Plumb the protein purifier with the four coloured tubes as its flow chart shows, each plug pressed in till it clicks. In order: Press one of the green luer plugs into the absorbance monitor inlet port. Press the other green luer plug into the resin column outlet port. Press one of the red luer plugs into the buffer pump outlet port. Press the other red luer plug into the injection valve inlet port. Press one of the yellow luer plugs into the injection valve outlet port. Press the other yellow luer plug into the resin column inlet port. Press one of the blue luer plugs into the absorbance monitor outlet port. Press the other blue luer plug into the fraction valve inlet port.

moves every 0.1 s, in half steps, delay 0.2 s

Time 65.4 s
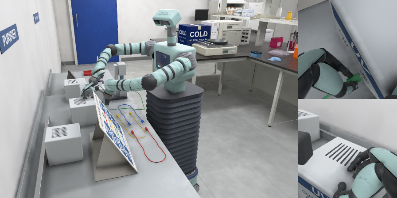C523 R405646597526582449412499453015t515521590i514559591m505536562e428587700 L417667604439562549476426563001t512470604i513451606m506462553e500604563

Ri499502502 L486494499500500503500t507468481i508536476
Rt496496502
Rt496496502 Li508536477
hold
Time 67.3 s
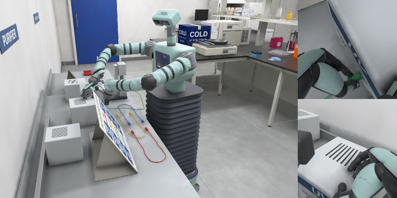C523 R405646597527582450412500453016t514519590i514559591m505536562e428587700 L417667604438561549477426563003t515471604i513448606m506462553e500604563

Rt500508498i501491497 Lt499505500i499495499m500500501
Rt499506499i500496499m500500497 Lt499506500i500496499m500500502
Rt499503501i500501501m500500497 Lt498504500i500498499m500501506
Rt498499502i499504502 Lm500501504
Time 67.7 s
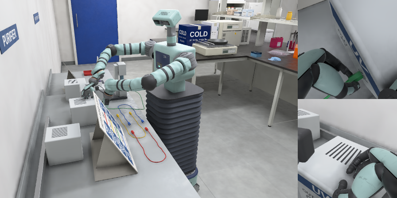C523 R406647598527582450412500453006t516525587i515551588m505536559e428588700 L417667605438561549477426562009t514475604i513444605m506462554e500604563

R503502500t498497502i499505502m500500497 L504494498t499504501i500497500m500501506
R503488500t498496502i499506502 L519486492m500500504
R502470501500502497500t498495502i499505502m500501499 L537476486500502500500m500500504
R505448509494506495500t499496502i499504502m500500505 L555470478498510506500
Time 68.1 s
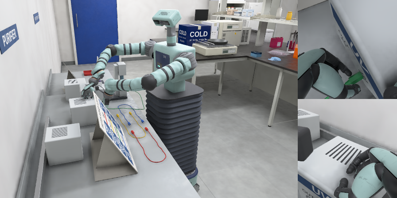C523 R405646598527582450412500453008t515524589i515555590m505536556e428587700 L419666604438561549476426562014t513479604i513442605m506464560e502604561

R508436522489510491500t499496501m500501506 L564468472495518509500
R509440530486514486500i500502501m500500505 L563474474493526512500
R506450533486518483500i500501500m500500503 L557482474493532515500
R502462530484520482500 L553488476493532515500
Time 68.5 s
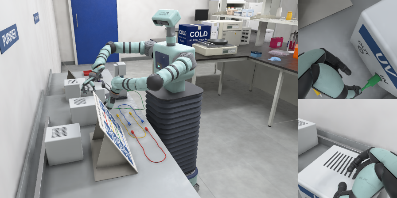C523 R406634601528576442409503460015t514520591i514559592m505537561e427582708 L431660598440559555490427567015t513480605i513441605m506464562e512599549

R500468526484520482500 L550490477492532516500
R499476523487520481500 L550494477492534516500
R499482520488522483500 L550496477492532516500
R500486516490522481500 L551498479490532518500
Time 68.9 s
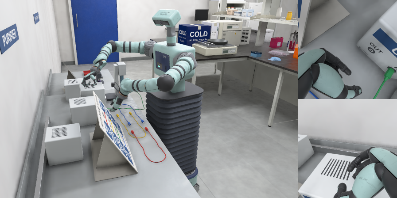C523 R406627607528565429404512474016t514519591i514559591m505536562e427583716 L442658593448556565516432571016t513480605i513441605m506464562e526597540

R501490514490522481500 L549498481490532518500
R501492514492524481500 L549502481490530518500
R501490514495524481500 L549504481489530520500
R500490516495524481500 L549506478489530520500
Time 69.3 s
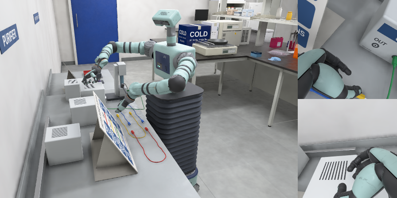C523 R405624610523556420404525490016t514519591i514559591m505536562e428585720 L453658589457554572542441569016t513480605i513441605m506464562e540596534

R503490515495524478500 L547506471489530520500
R505490517495524478500 L545506464489528520500
R505492519496526479500 L544508459489526522500
R506492521498526477500 L542510449488526521500
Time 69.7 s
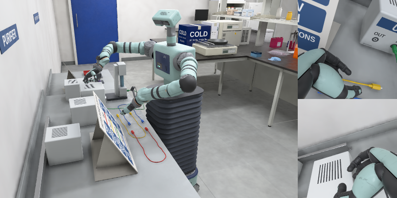C523 R405622613516550415409540506016t514519591i514559591m505536562e428585722 L464660582465555576565456562016t513480605i513441605m506464562e553594532

R506494521501528477500 L538510438485526521500
R506494521501528477500 L535508428485522521500
R509494520501530477500 L533508421484520520500
R512490523504530480500 L533506416483518517500
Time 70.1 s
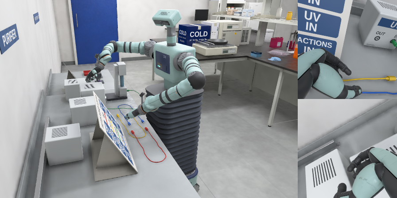C523 R406621617506547412421556524016t514519591i514559591m505536562e428584723 L472662568470558576582474552016t513480605i513441605m506464562e561588531

R514486524505530481500 L533504413482514516500
R515482523504528483500 L529502420481512513500
R516482521504524485500 L528502428483510512500
R514482517505520488500 L521500440485506509500
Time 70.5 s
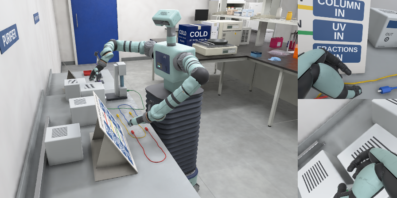C523 R408619622493549413437566542016t514519591i514559591m505536562e428580723 L479664549471564571589491544016t513480605i513441605m506464562e564584531

R511484514503516490500 L517498454489504507500
R506490508502510494500 L510498475
R502496504 L504498495497500500500
hold
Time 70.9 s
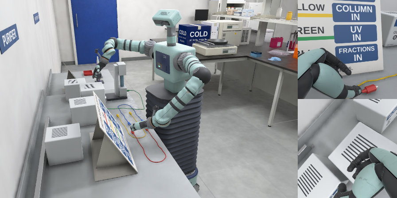C523 R410616624486552416448569551016t514519591i514559591m505536562e428577722 L483665538470568567591500541016t513480605i513441605m506464562e566584531

hold
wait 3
R499496504 L500496503
hold
hold
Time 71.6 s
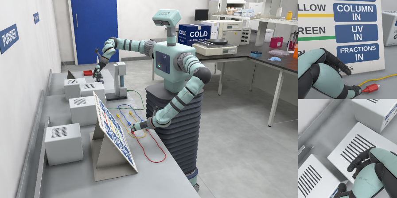C523 R410616624486552416448568551016t514519591i514559591m505536562e428577722 L483665538470569566591500541016t513480605i513441605m506464562e566584531

hold
L491518524t500497500i500501500
L482538544499502502500t500493499i500505499
L479542548t500498500i500502500
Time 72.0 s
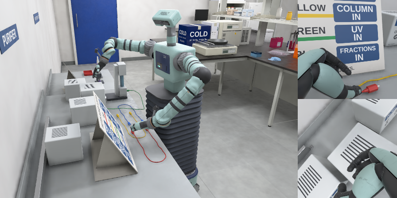C523 R410616625486552416448568551016t514519591i514559591m505536562e429577722 L482667540471569566591500541015t513480605i513441605m506464562e565585531

L481540542t500496499i500503499
L487532531t500492498i501507499m500500498
L495524519t500499500i500501500m499500500
L500512510t500496499i500504499m500500499
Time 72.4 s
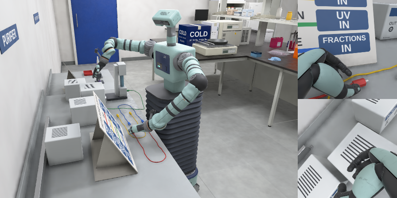C523 R410616625486552416448568551016t514519591i514559591m505536562e428577722 L478676549471569567592500540007t513474604i513445604m506464562e562594531

Lt499506501i499497501m500500502
Lt499506501
Lt499502501i500499501
Lt499498501i500503501
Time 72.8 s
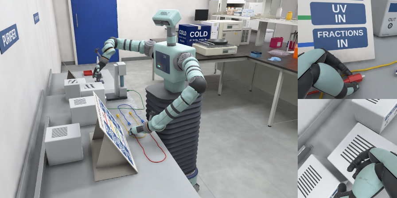C523 R410616625486552416448568551016t514519591i514559591m505536562e429577722 L477678550471569566592500540007t513474604i513446605m506464562e562596532

Lt499496500i500504500
Lt499495500i500505500
Lt499495500i500507500
Lt499495500i501506500
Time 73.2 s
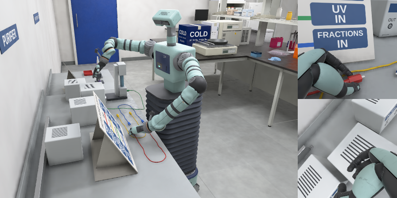C523 R410616625486552416448568551016t514519591i514559591m505536562e428577722 L477678550471569566592500540004t514473605i513448606m506464563e562596532

Lt500495498i501505498m500500499
Lt500490496i502510495m500500497
Lt501485494i503515493
Li502514494m500500497
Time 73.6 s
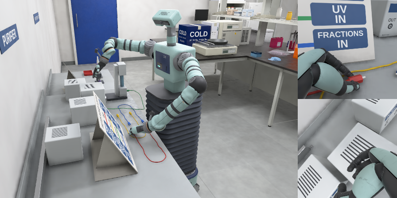C523 R410616625486552416448568551016t514519591i514559591m505536562e428577722 L477678550471569566592500540002t514472605i513450606m506464562e562596532

Lt500485495m500500497
Lt500487496i501512496
Lt499492498i501507498m500500497
L500494500t499494498i501506498
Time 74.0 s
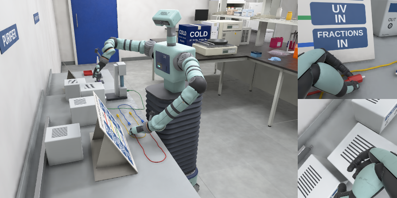C523 R410616625486552416448568551016t514519591i514559591m505536562e428577722 L477678550471569566592500540002t514471604i513451605m506463558e562596532

L504478493t499492498i501508498m500500497
R500498503498500499500 L508460491502500501500t500493498i501506498
R500502503495504496500 L504446508503504503500t501493498
R500506503492508494500 L492438535506508502500m500499499
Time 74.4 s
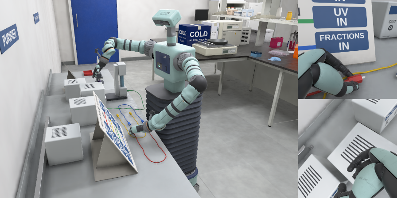C523 R410616625486552416448569551016t514519591i514559591m505536562e429577722 L478674548470568567592500540002t513471605i513450605m506463555e563593531

R499506504490510490500 L479442560507508504500t501492498i501507498
R496506505487512487500 L468450577506508505500t501491497i501509497m500499499
R496504507489516488500 L458456582505506507500t501489497i502510497m500500499
R498498512492518488500 L453458580506504508500t501488496i502512496
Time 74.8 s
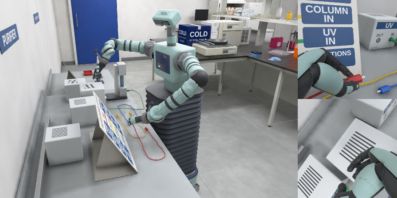C523 R409618625483547413458576549016t514519591i514559591m505536562e428581724 L474662560472565571594501535002t513471604i513450605m506462554e563587531

R501494514493518489500 L449456575506500508500t501487495i502514495m500500499
R505492517493520489500 L448448566505494507500t502486494i503515494
R508492519496522489500 L456430554505488504500t502486495
R508496522499522489500 L466414539506482502500
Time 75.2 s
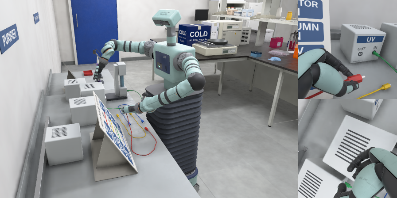C523 R408618627474544414472582550016t514519591i514559591m505536562e429582725 L462652576469560574593504536002t513470604i513450605m506462553e559594531

R508498522499522489500 L478406521507478498500
R508500522500522490500 L487400510507478495500
R509498523504522493500 L496398505507478495500
R512494523507522495500 L503400503507478495500
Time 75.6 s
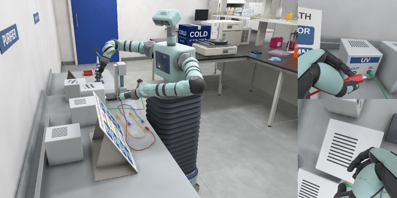C523 R410618632464546419488584553016t514519591i514559591m505536562e429581726 L456632581459558571587501549002t513471604i516451605m506462553e560595531

R514488521508520496500 L512408507504480495500
R515486520510518498500 L517420511503482497500
R513484516508516499500 L515434513501486498500t503485495
R511486512507512501500 L514448511500490500500
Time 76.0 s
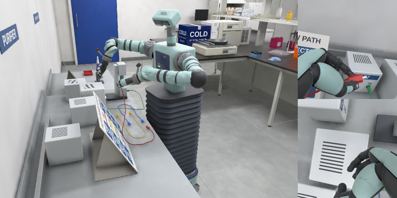C523 R412616637453551428499581558016t514519591i514559591m505536562e429577725 L458612582450557565578496563002t513471604i516451605m506462553e562586531

R506492508 L509470508500494500500t503488496i499512496
Lt503489496i499511496
Lt503494498i499506498
Lt502494498
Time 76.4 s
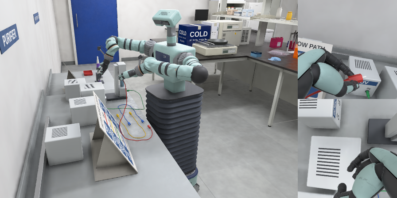C523 R413615639449553432502579561016t514519591i514559591m505536562e429575724 L459605583447557563575496567002t514471604i513450605m506462553e562582531

Lt500494498m500500501
hold
hold
hold
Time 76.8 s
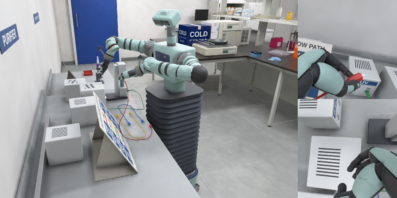C523 R413615639449553432502579561016t514519591i514559591m505536562e429575724 L459606583447557563575496566002t516471604i513450605m506462553e562582531

hold
B500503499
B499510497
B498517495
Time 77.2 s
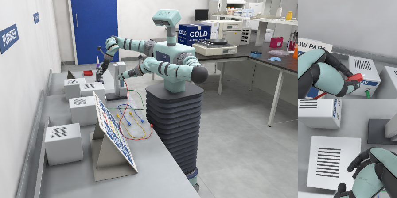C523 R413615639449553432502579561016t514519591i514559591m505536562e429575724 L459606583448557563575496566002t515471604i513450605m506462554e562582531

B498524493
B497531491
B496538488
B496544487
